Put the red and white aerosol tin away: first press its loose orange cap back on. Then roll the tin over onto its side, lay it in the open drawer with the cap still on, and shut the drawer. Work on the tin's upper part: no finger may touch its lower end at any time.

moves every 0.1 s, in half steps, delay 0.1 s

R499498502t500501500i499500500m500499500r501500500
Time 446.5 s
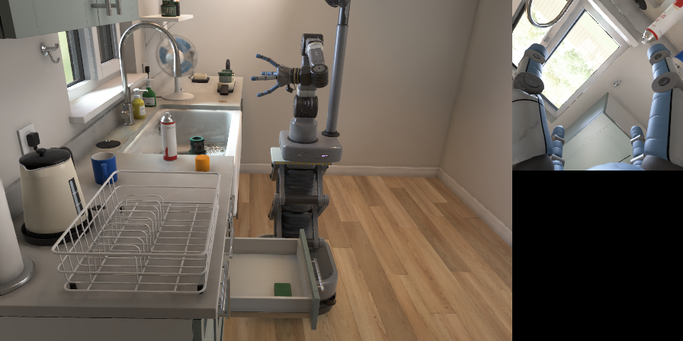C524 R505568625404507527473498404126t500427623i572500623m500572623r428500623e560542675

R496502502494502498500t500505500i495500500m500495500r505500500
R491506498487502494500
R485512496481504489500t500504500i496500500m500496500r504500500
R481518492475506486500t500503500i497500500m500497500r503500500
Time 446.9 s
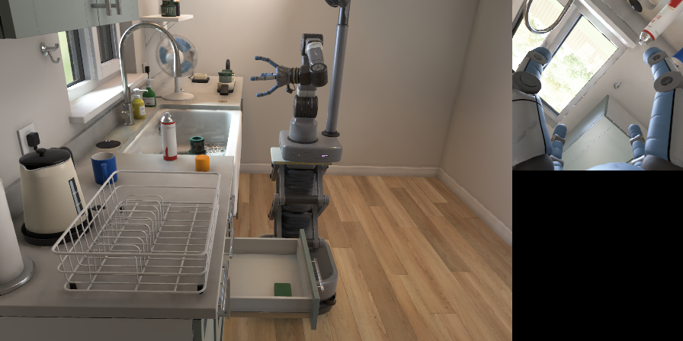C524 R504569624405514527471491405121t500433623i567500624m500567624r433500624e559542674

R479522490470508485500t500503501i494500501m500494501r506500501
R478524492469508484500t500513503i479500503m500479503r521500503
R478524492469508484500t500503501i494500501m500494501r506500501
R478526492469510484500t500511501i483500501m500483501r517500501
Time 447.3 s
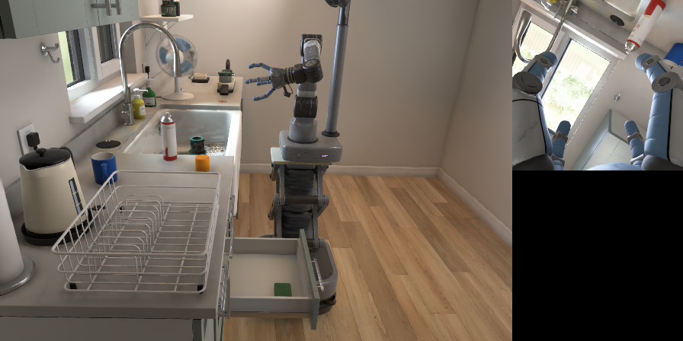C524 R499575622409531529463474411099t500441626i554500626m500554626r446500626e558542672

R478526489469510484500t500494497i511500497m500511497r489500497
R476526488469510484500t500494498
R475526489469510484500
R475528492469510484500
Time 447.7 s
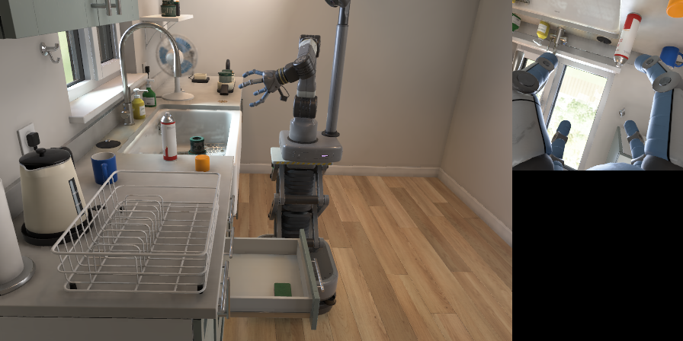C524 R495582619416548527452459422113t500436624i563500623m500563623r437500623e556543670

R475528489469510484500
R475528489469512484500i501500500m500501500r499500500
R475530489469512484500
R473532488472512484500
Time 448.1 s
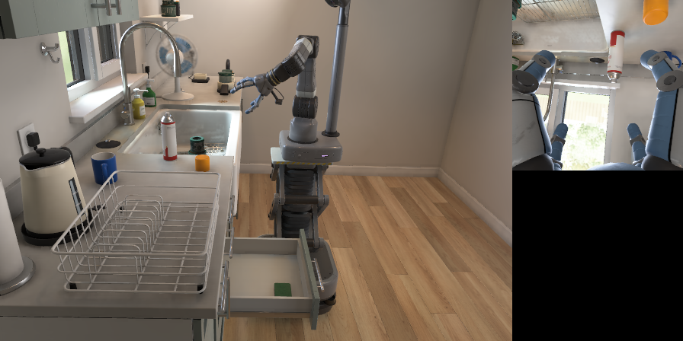C524 R490589616425563521440449438116t500435623i565500623m500565623r435500623e554543669

R472532490472512484500
R472532490469512484500
R472532490469512484500
R471534488470512483500
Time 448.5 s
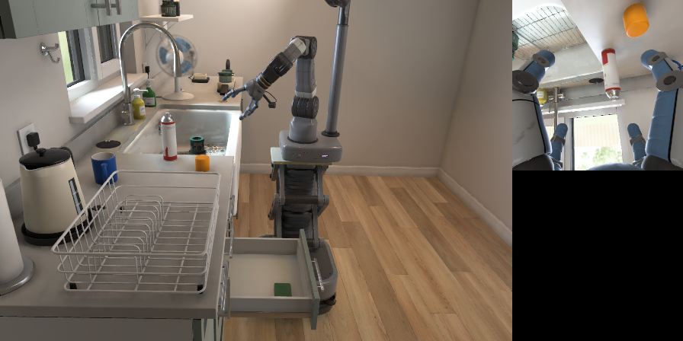C524 R484597613435575513428445457116t500435623i565500623m500565623r435500623e551544667

R469536487470510483500
R471538488472510484500
R471538488472512484500
R469538487470512483500
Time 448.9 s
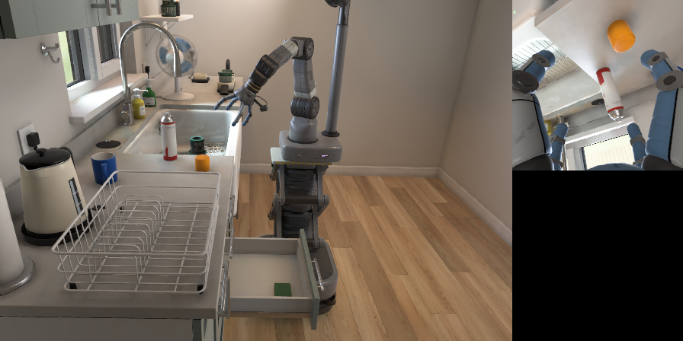C524 R478606610446584501418448475116t500435623i565500623m500565623r435500623e546545666

R469540487469510484500
R469542487469510484500
R468542486469512484500
R466544484468512486500
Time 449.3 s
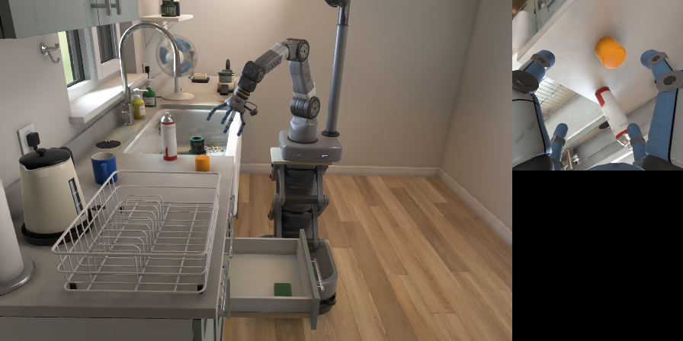C524 R471615606456589485411455495116t500435623i565500623m500565623r435500623e541547664

R469544484471510488500
R470542485475508489500
R475534489478506492500
R481526492483506496500
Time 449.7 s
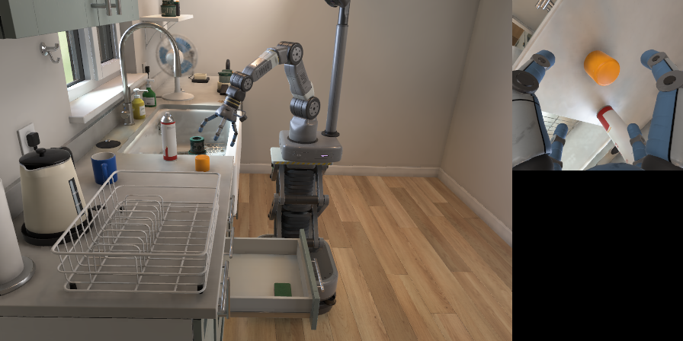C524 R465624602462588470408463509116t500435623i565500623m500565623r435500623e534550662

R490516497490504497500
R496506499496502499500
hold
hold
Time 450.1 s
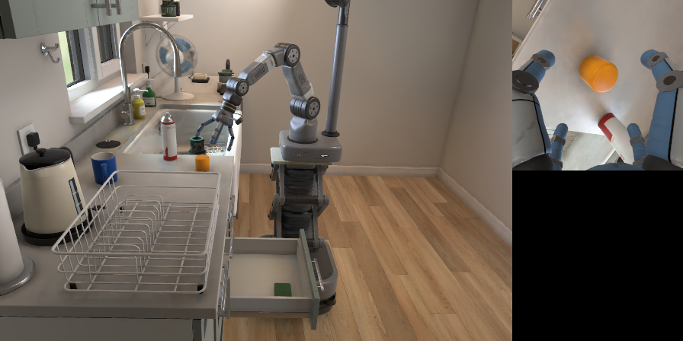C524 R463627602462586467407464513116t500435623i565500623m500565623r435500623e533551662

hold
hold
hold
R502496501
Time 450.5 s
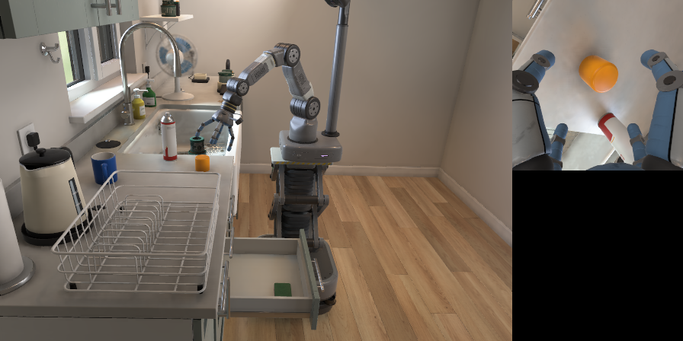C524 R463627602462586467407464513116t500435623i565500623m500565623r435500623e533551662

hold
R500496503
hold
hold
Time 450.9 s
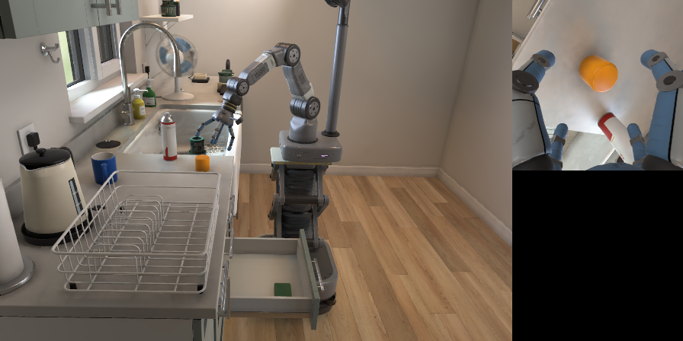C524 R464626602462587467407464513116t500435623i565500623m500565623r435500623e533551662

R488516495t500507500i493500500m500492500r507500500
R475536489t500512500i488500500m500488500r512500500
R466552484t500511500i488500500m500488500r512500500
R465558483t500507500i490500500m500495500r510500500
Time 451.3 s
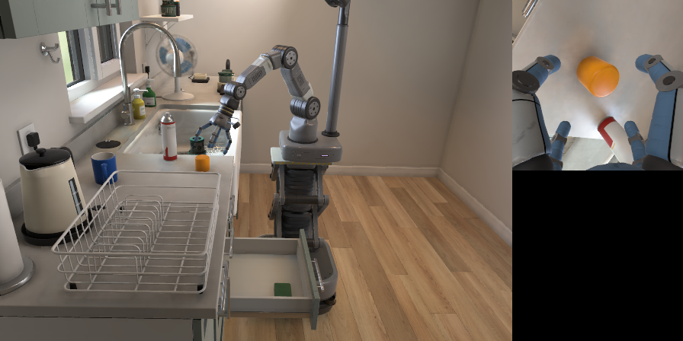C524 R459633599462587467407465513096t500446623i555500623m500555623r445500623e528555658

R470554485t500504500i495500500m500495500r505500500
R478544486500498500500t500504500i496500500m500495500r504500500
R485530490t500497500i493500500m500492500r507500500
R491520495t500508500i479500498m500478498r521500498
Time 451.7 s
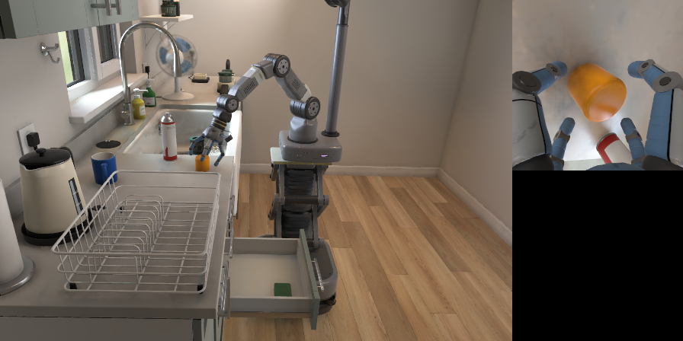C524 R454644596463587467407465512086t500449624i549500623m500549623r451500623e522562654

R497510497t500501500i495500500m500495500r505500500
Rt500502499i506500500m500505500r494500500
Ri511500501r489500501
hold
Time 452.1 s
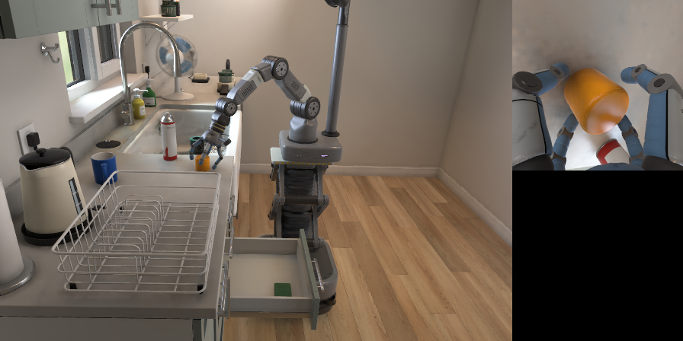C524 R453645596463587467407465512080t500452623i546500623m500546623r454500623e521563653

Rt500506500i493500500m500493500r507500500
Rt500513500i488500500m500488500r512500500
Rt500513500i488500500m500488500r512500500
hold
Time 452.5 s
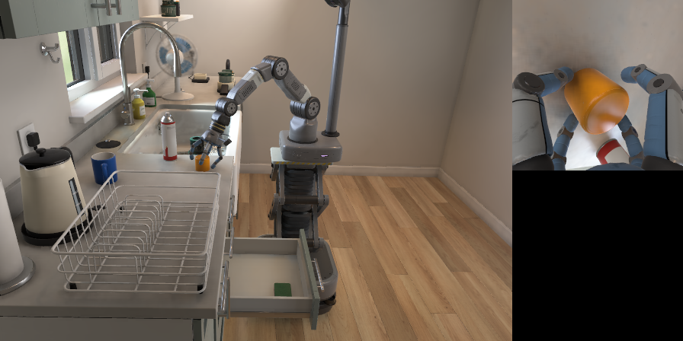C524 R453645596463587467407465512062t500462623i538500623m500538623r462500623e521563653

Rt500504499i492500498m500492498r508500498
Rt500510498i484500496m500484496r516500496
Rt500516495i476500492m500476492r524500492
Rr524500492
